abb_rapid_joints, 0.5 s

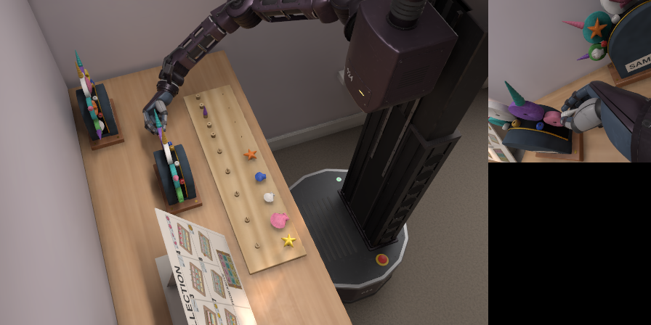R joints 60 46 -96 52 10 41 154, 587 -201 117, 2 97 -23, 96 -8 -27, 6, tips 12 30 104, 20 48 105, 5 49 105, -9 36 47, -18 35 43. Torso joints 696. Base. Camera 641 646 1215, -18 -51 -84, -94 34 0
MoveAbsJ [59.6,45.9,-96.3,52.1,9.8,41.0,154.2], vmax, fine, tool0;
g_MoveTo 5.7;
Set_thumb [11.7,30.1,104.0];
Set_index [20.2,48.1,105.2];
Set_middle [5.0,48.7,104.6];
Set_ring [-8.9,35.8,47.4];
Set_little [-18.5,35.3,43.2];
Set_torso [696.1];
Set_base [0.0,0.0,0.0];

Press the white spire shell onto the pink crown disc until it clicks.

MoveAbsJ [59.3,45.4,-96.0,53.7,9.9,38.9,153.6], vmax, fine, tool0;
g_MoveTo 0.0;
Set_thumb [15.7,47.1,98.0];
Set_index [18.1,37.7,101.2];
Set_middle [5.0,42.7,102.6];
Set_ring [-9.1,36.0,47.1];
Set_little [-18.2,35.3,43.2];
Set_base [0.0,0.1,0.0];
